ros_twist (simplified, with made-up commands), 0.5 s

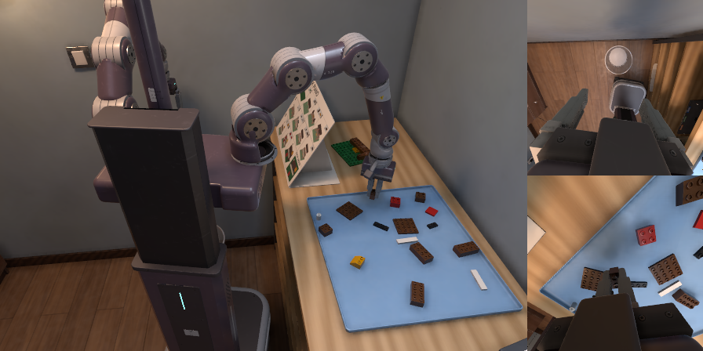R 176 -557 76, 0 0 -100, -29 -96 0, 14. L 477 226 196, 0 0 -100, 0 -100 0, 94. Base. Camera -787 -348 886, 78 12 -62, 13 -99 -4

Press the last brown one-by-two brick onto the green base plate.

right_twist: {linear: {x: -0.001, y: 0.000, z: 0.000}, angular: {x: 0.00, y: 0.00, z: 0.00}}
right_gripper: {position: 0.000}
left_twist: {linear: {x: -0.001, y: 0.000, z: 0.000}, angular: {x: 0.00, y: 0.00, z: 0.00}}
left_gripper: {position: 0.094}
cmd_vel: {linear: {x: 0.053, y: -0.036}, angular: {z: 0.227}}
